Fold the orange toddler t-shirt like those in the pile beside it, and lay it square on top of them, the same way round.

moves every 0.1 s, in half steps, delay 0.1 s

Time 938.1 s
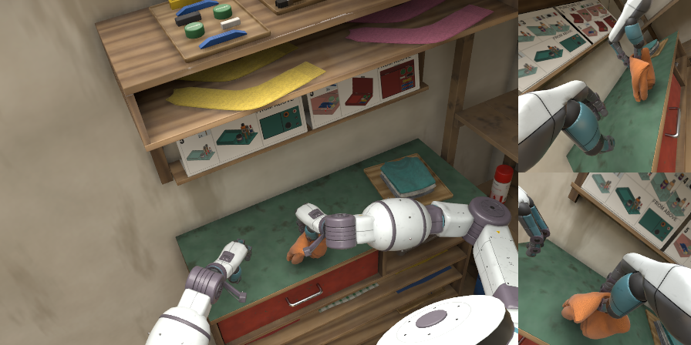C542 R496797507488595528458469585001t522542654i530564655m505564655e624786492 L443806485501592538467536413047t521475653i530409655m506408654e395786338

R506470523484492491500
R506474520487492492500
R505478518488494494500
R507482517488496494500
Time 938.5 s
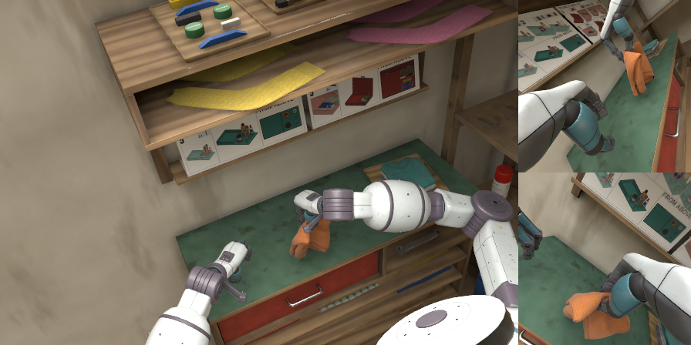C542 R497791511493598517451482585001t522542654i530564655m505563655e624780493 L443806485501592538467536413047t521475653i530409655m506408654e395786338

R505484514489496495500
R503490508
hold
hold
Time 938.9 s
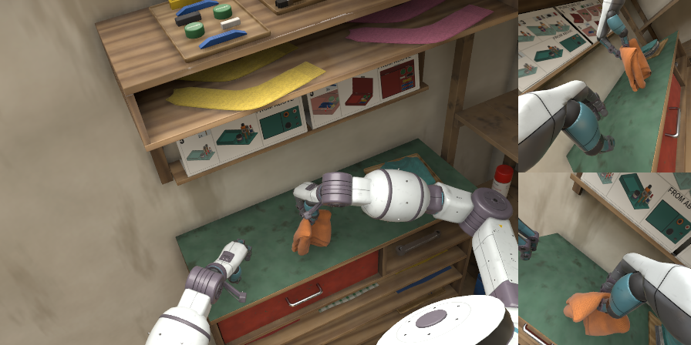C542 R498788514496599509448490585001t522542654i530564655m505563655e623778493 L443806485501592538467536413047t521475653i530409655m506408654e395786338

hold
hold
hold
hold
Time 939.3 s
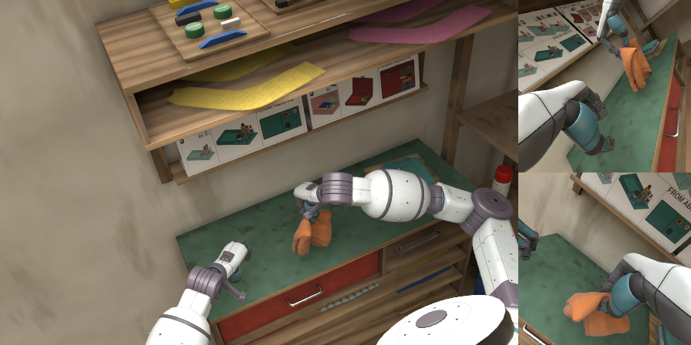C542 R498788514496599510448489585001t522542654i530564655m505563655e623778493 L443806485501592538467536413047t521475653i530409655m506408654e395786338

hold
hold
hold
hold
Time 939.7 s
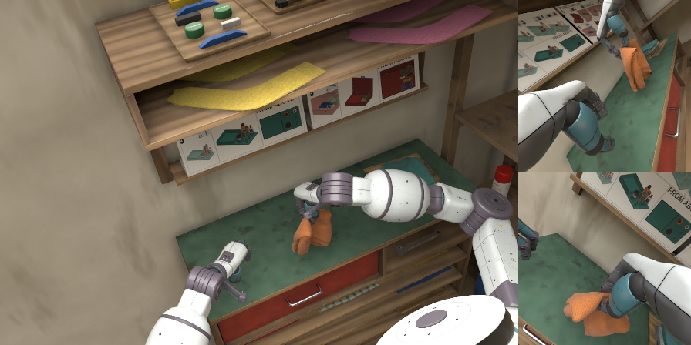C542 R498788514496599510448489585001t522542654i530564655m505563655e623778493 L443806485501592538467536413047t521475653i530409655m506408654e395786338

hold
R500498500500498500500
R505496504499494498500
R513494508499488498500
R521492512499480498500
R529490517499474498500
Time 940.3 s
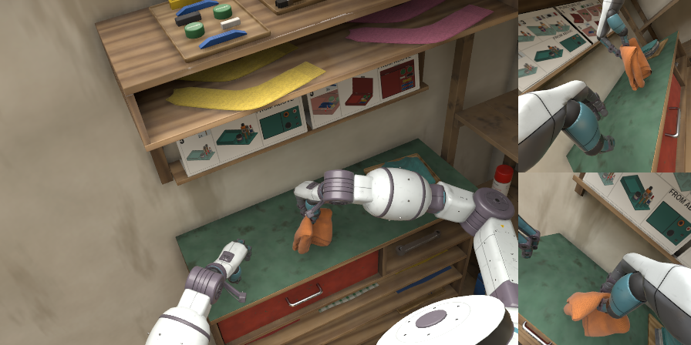C542 R500787515496599509442490581001t522542654i530564655m505563655e626778492 L443806485502592538467536413047t521475653i530409655m506408654e395786338

R534488521498470497500e546498493
R536486521496466498500e548496491
R539486522496464498500
R542488522498464497500
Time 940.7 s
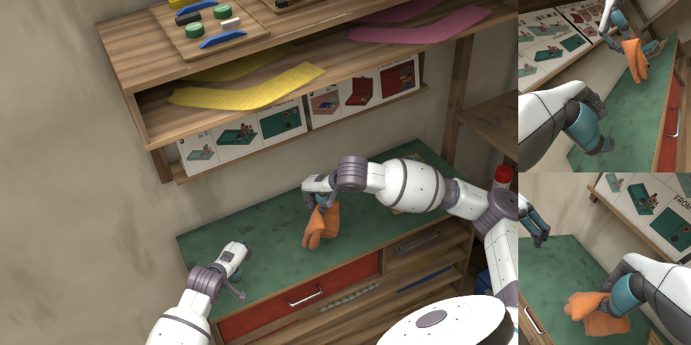C542 R507785519496600507425493566001t522542654i530564655m506563655e636778491 L443806485502592538467536413047t521475653i530409655m506408654e395786338

R543488524498464497500
R543490524498464497500
R543492524498464497500
R543494524498464497500
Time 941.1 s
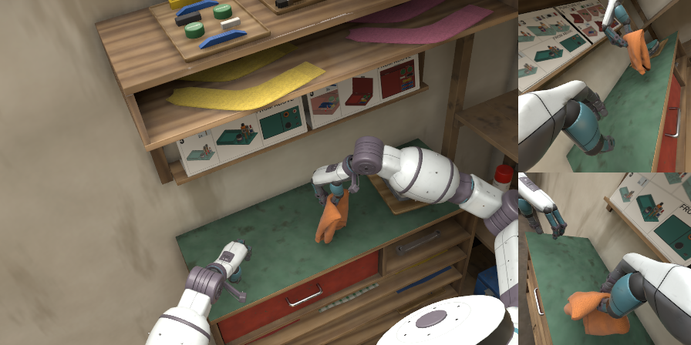C542 R515782524497600506411495546001t523542654i530564655m506563655e641779489 L443806485502592538467536413047t521475653i530409655m506408654e395786338

R545492523499464498500
R545494523499464498500e520496494
R548496523501464497500e514498495
R550496524501464497500e514500495
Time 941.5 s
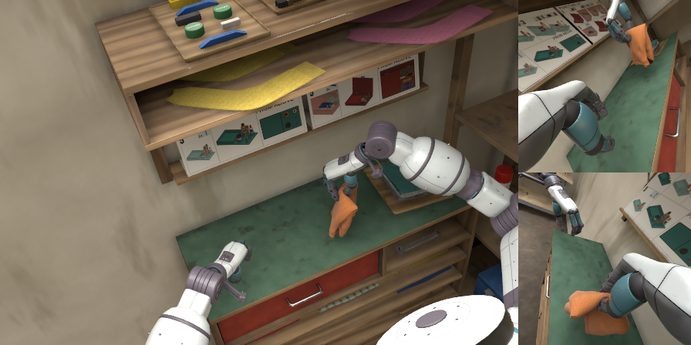C542 R526781529497600505402497517001t523542654i530564655m506563655e647780487 L443806485501592538467537413047t521475653i530409655m506408654e395786338

R550496524501464497500e508502497
R552494522502464499500
R551496521503464498500
R549498522503464498500
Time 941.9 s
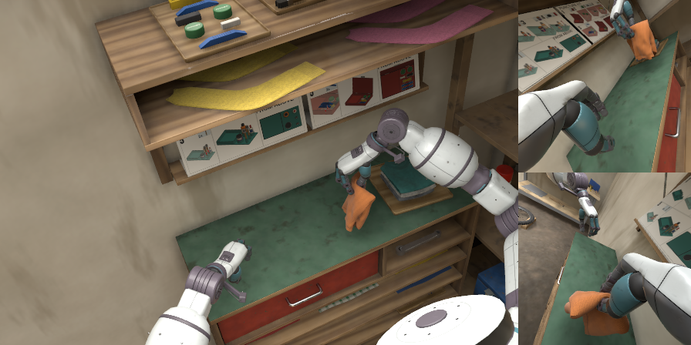C542 R536780534497600506400497494000t523542654i530564655m506563655e648781487 L443806485501592538467537413047t521475653i530409655m506408654e395786338

R549496522504464499500
R549498522506466498500
R549498522506466498500
R548498523506464498500e497486502
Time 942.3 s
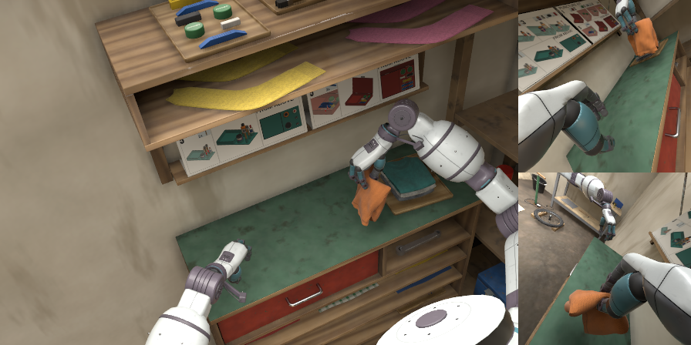C542 R548779539495599510406499465000t523543654i530564655m506563655e649781487 L443806485501592538467536413047t521475653i530409655m506408654e395786338

R548500523508464497500e497484502
R548498523509466496500
R546500524511466498500
R547500526511464498500
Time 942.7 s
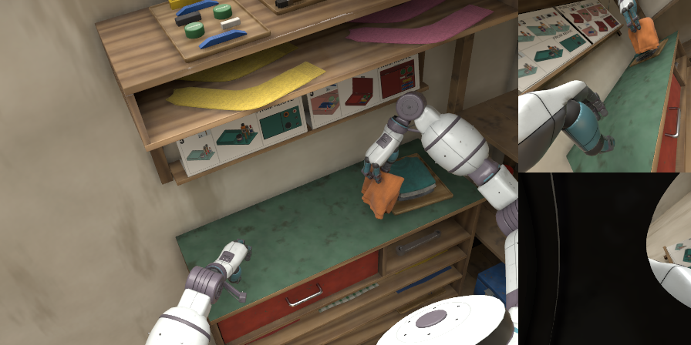C542 R557779544493599514417502444000t523543654i530564655m506562655e649779487 L443806485501592538467536413047t521475653i530409655m506408654e395786338

R544500525511466498500e497478502
R543498526512468496500e504464499
R543498526511468495500e505460497
R544498525513466494500e503458498
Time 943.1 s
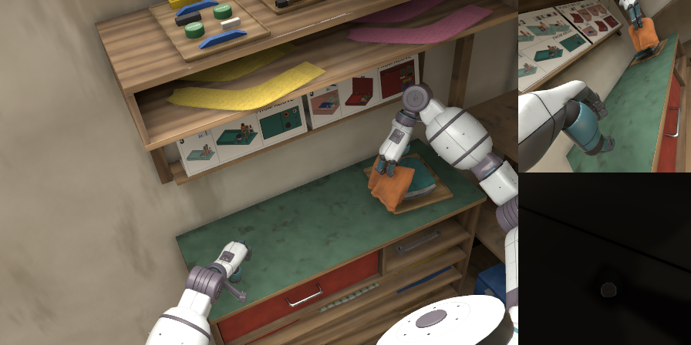C542 R568779551489597521436509423000t523543654i530564655m506562655e649773487 L443806485501592538467536413047t521475653i530409655m506408654e395786338

R543500526515466494500e507464495
R541500528515468494500e507462495
R539500529516470491500e505466494
R538500527518470490500e505462497
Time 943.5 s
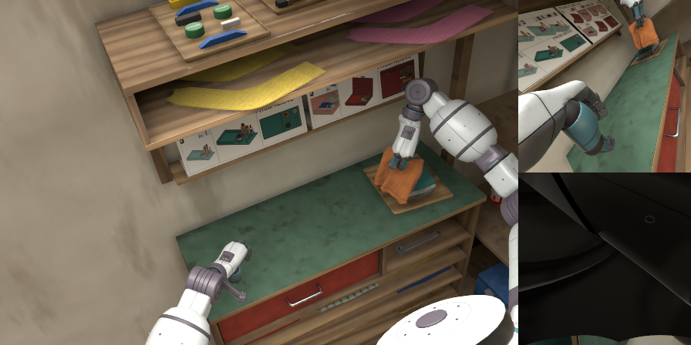C542 R576779556487595527455518413000t523543654i530564655m506562655e650767486 L443806485501592538467536413047t521475653i530409655m506408654e395786338

R536502531519472489500e505464497
R532502536519472489500e504466495
R529502538521472488500e501466494
R526504541523472487500e501468494
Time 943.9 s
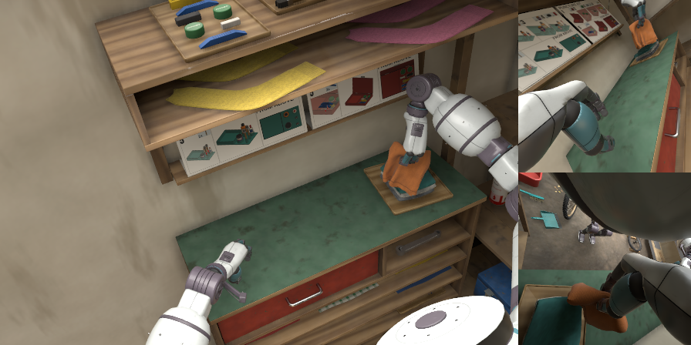C542 R584780564486592537477533408000t523543654i530564655m506562655e651759485 L443806485502592538467536413047t521475653i530409655m506408654e395787338

R525506543523474487500e501480494
R523508545521474485500e498488497
R520508547523474487500
R519508548521476488500
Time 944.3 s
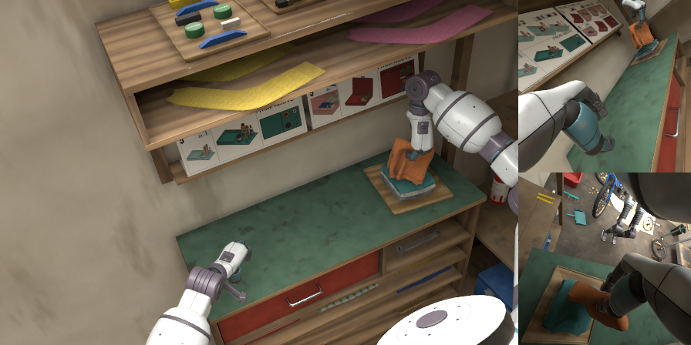C542 R590781574486587548499548412000t523543654i530564655m506562655e651754484 L444806485501592538467536413047t521475653i530409655m506408654e395786338

R515506543519478489500
R511506536518482490500
R508504526513488494500 L500500500
R505502518508492494500
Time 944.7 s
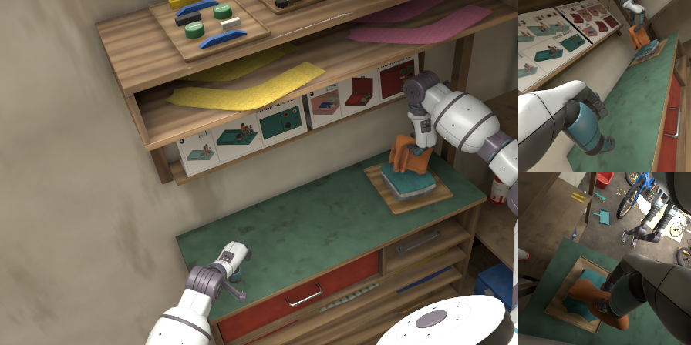C542 R594782583483581557518559421000t523543654i530564655m506562655e650754485 L443806485501592538467536413047t521475653i530409655m506408654e395786338

R501502509
R499500503502498499500
hold
hold
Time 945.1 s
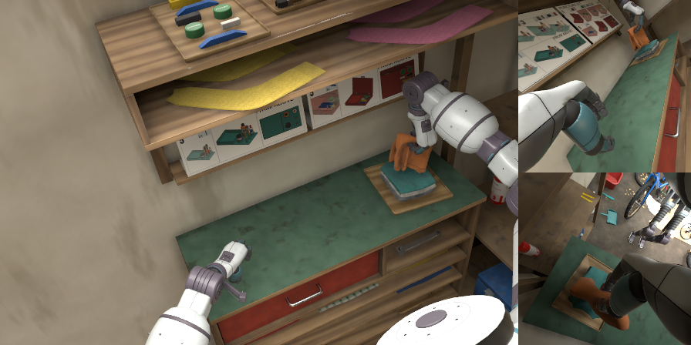C542 R594782586483579559522561424000t523543654i530564655m506562655e649754485 L443806485501592538467536413047t521475653i530409655m506408654e395786338

hold
hold
hold
hold
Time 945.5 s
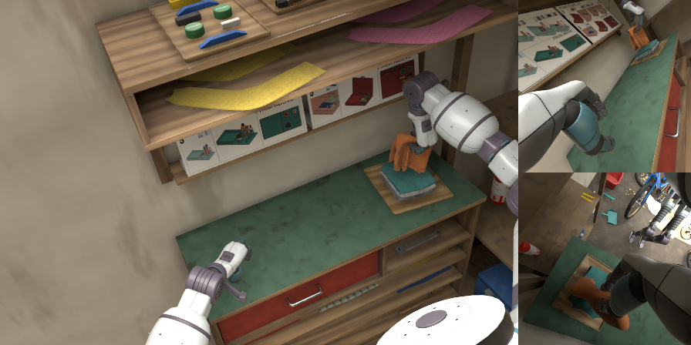C542 R594782586483579559522561424000t523543654i530564655m506562655e649754485 L443806485501592538467536413047t521475653i530409655m506408654e395786338

hold
hold
hold
hold
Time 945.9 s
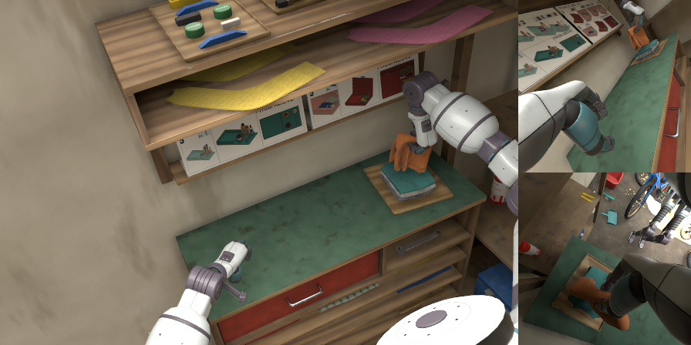C542 R594782586483579559522561424000t523543654i530564655m506562655e649754485 L443806485501592538467536413047t521475653i530409655m506408654e395786338

hold
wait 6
R498500504504500502500
R495500511507500503500
R493500515508500502500
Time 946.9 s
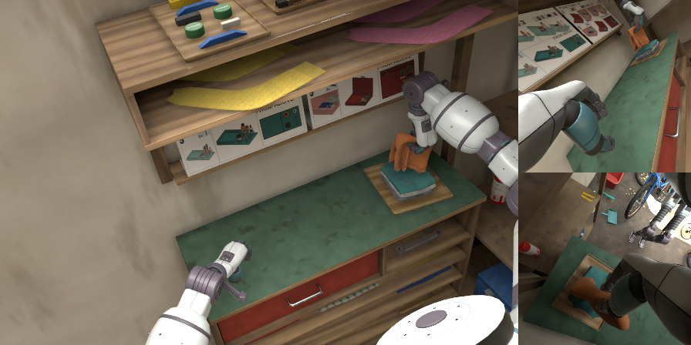C542 R594782586482578560522562425000t523543654i530564655m506562655e650754485 L443806485501592538467536413047t521475653i530409655m506408654e395786338

R490500517511500502500
R491502518512500504500
R492502520512500504500
R491504523512500504500
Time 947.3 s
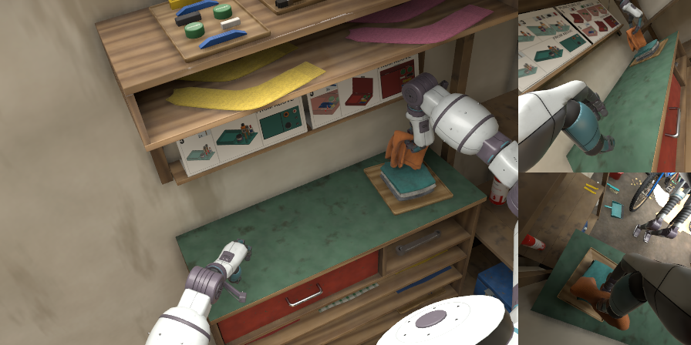C542 R592782590481573565521568430000t523543654i530564655m506562655e650755485 L443806485502592538467536413047t521475653i530409655m506408654e395786338

R490506524512500504500
R488506525514500503500e505502497
R487506524515500504500
R490506521513500505500
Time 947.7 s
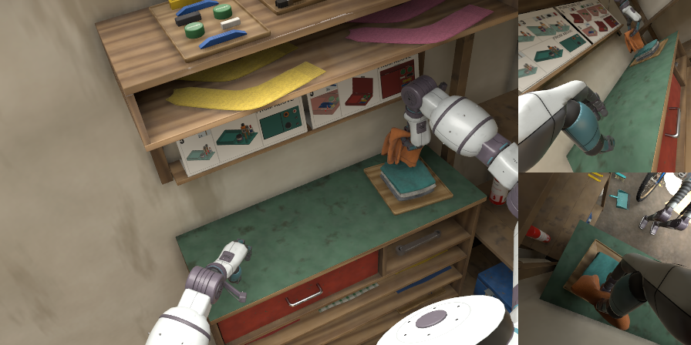C542 R589783597479566573519576437000t523543654i530564655m506562655e651757485 L443806485501592538467536413047t521475653i530409655m506408654e395787338

R492508520512500504500
R493510522511500502500
R492510520511500502500
R493508517509500503500
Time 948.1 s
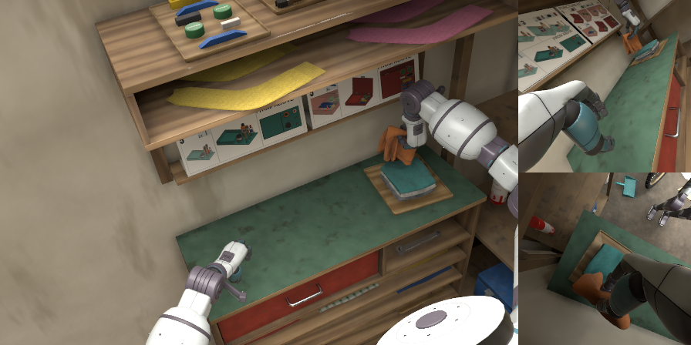C542 R588785601478559577517580443000t523543654i530564655m506562655e651758485 L444806485501592538467536413047t521475653i530409655m506408654e395787338

R495506513508500502500
R497502507506498501500
hold
hold
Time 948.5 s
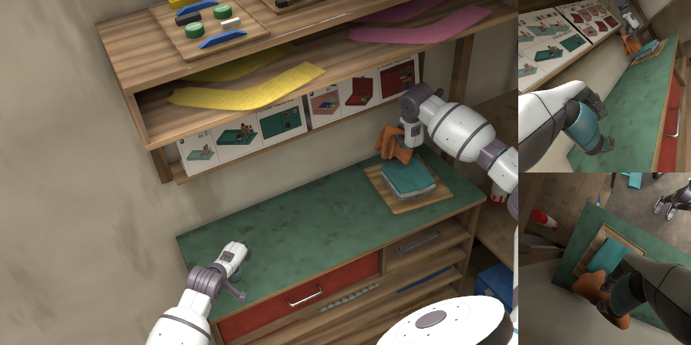C542 R586786604477555580516584448000t523543654i530564655m506562655e651760485 L443806485501592538467536413047t521475653i530409655m506408654e395787338

hold
hold
hold
hold
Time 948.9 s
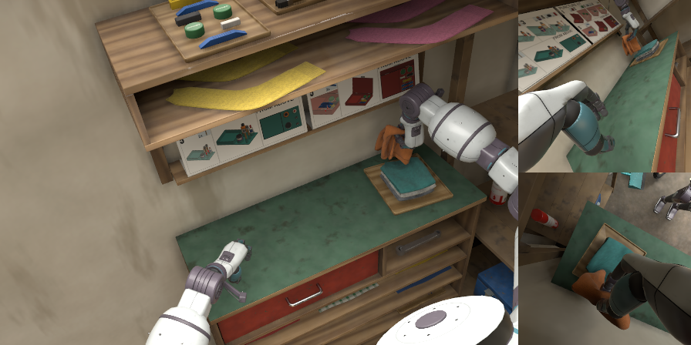C542 R586786604476554581516584448000t523543654i530564655m506562655e652760485 L443806485501592538467536413047t521475653i530409655m506408654e395787338

hold
hold
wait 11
R505502511501500502500
R509502520504500502500
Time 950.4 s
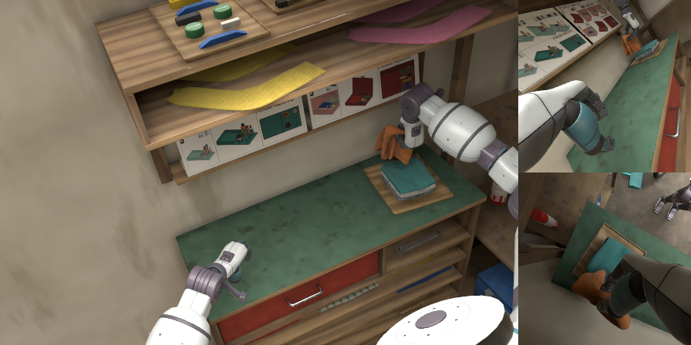C542 R586786604476554580516584448000t523543654i530564655m506562655e652760485 L443806485501592538467536413047t521475653i530409655m506408654e395787338

R511502526506500501500
R510502525506502501500
R510502522506500501500
R510502522506500501500
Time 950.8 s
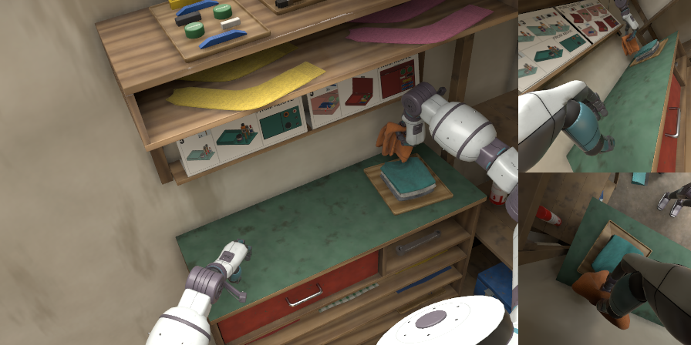C542 R588786609476552582514585450000t523543654i530564655m506562655e650760485 L444806485501592538467536413047t521475653i530409655m506408654e395787338

R509502520506500501500
R508502519506500501500
R508504519506500501500
R509506516506500501500e503500498
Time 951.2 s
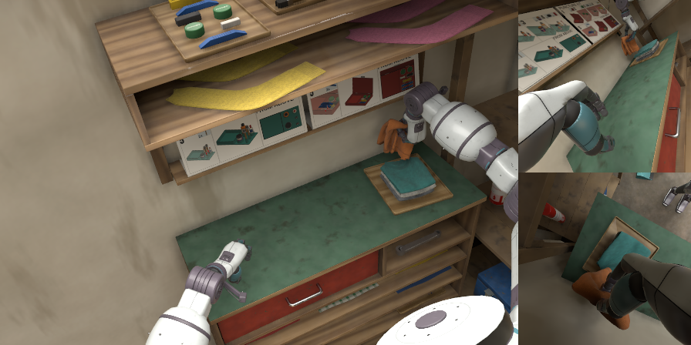C542 R590786614476549584514587453000t523543654i530564655m506562655e649761486 L443806485501592538467536413047t521475653i530409655m506408654e395787338

R507508514e500500500
R506506513504500502500
R504512509
R502506506
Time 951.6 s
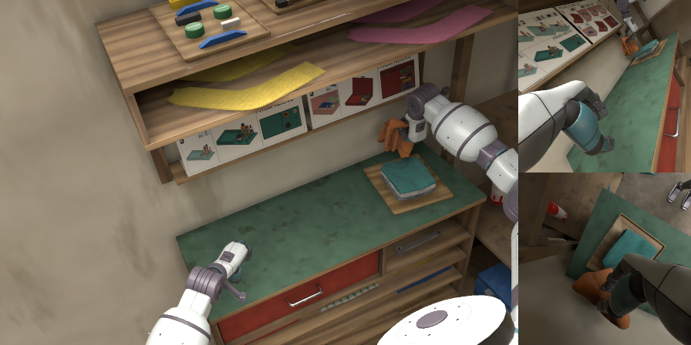C542 R592788617475546585513589456000t523543654i530564655m506562655e649762486 L444806485501593538467536413047t521475653i530409655m506408654e395787338

R499508496
R496508491497500499500
R494508487496500498500
R493508486496500498500
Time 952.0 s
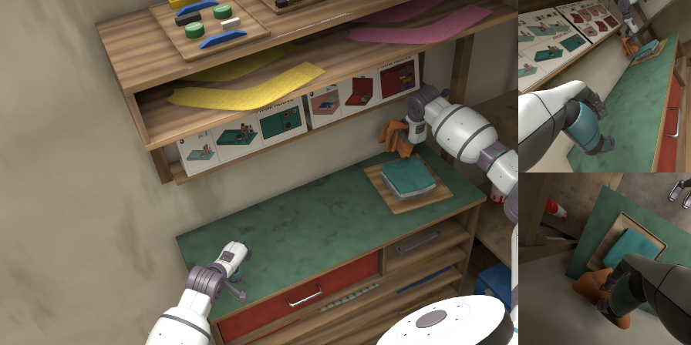C542 R592790616475547585513588455000t523543654i530564655m506562655e649763486 L444806485501592538467536413047t521475653i530409655m506408654e395786338

R491508484493500497500
R491508484492500498500
R491506484492500498500
R491504484492500498500
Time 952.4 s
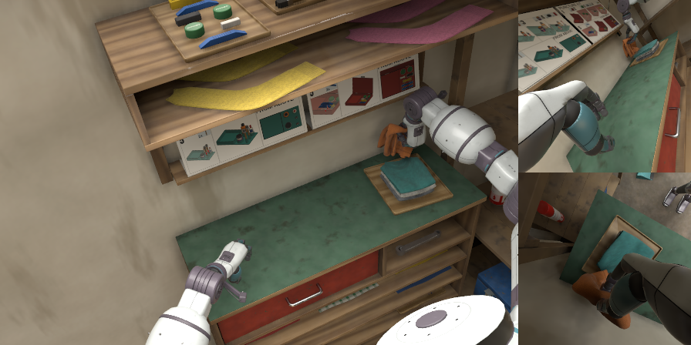C542 R590792613476551583514586451000t523543654i530564655m506562655e649763486 L443806485501592538467536413047t521475653i530409655m506408654e395786338

R492504481491500497500
R492504481491500497500
R495506482492500498500
R496506483492500498500
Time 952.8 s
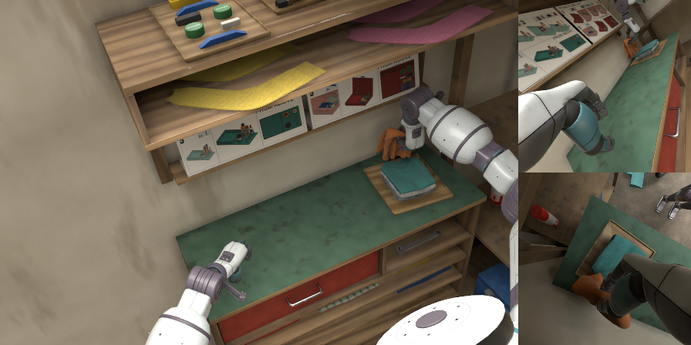C542 R589793609477556579516583446000t523543654i530564655m506562655e648762486 L443806485501592538467536413047t521475653i530409655m506408654e395786338

R497506482492500496500
R496504481492500496500
R498504480492500498500e502492499
R501504480492500498500
